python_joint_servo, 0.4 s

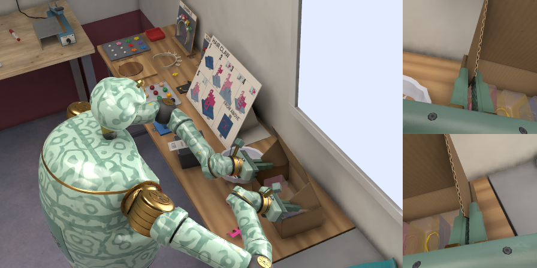R joints 62 55 -78 126 31 -97 119, 544 -262 124, 85 -19 -50, -23 -97 -2, 2. L joints 79 9 -101 94 24 -91 126, 592 -51 123, 93 -16 -34, -17 -99 0, 7. Torso joints 295. Base. Camera -261 -1221 1479, 35 68 -64, 85 -51 -8
right.servo_j([1.079, 0.962, -1.358, 2.193, 0.548, -1.697, 2.083])
right.gripper.move(0.002)
left.servo_j([1.387, 0.152, -1.768, 1.641, 0.419, -1.594, 2.190])
left.gripper.move(0.007)
torso.move(0.295)
base.move(0.000, 0.000, 0.000)

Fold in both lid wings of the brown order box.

right.servo_j([1.024, 0.977, -1.403, 2.188, 0.338, -1.641, 2.118])
right.gripper.move(0.000)
left.servo_j([1.353, 0.164, -1.825, 1.630, 0.249, -1.574, 2.247])
left.gripper.move(0.004)
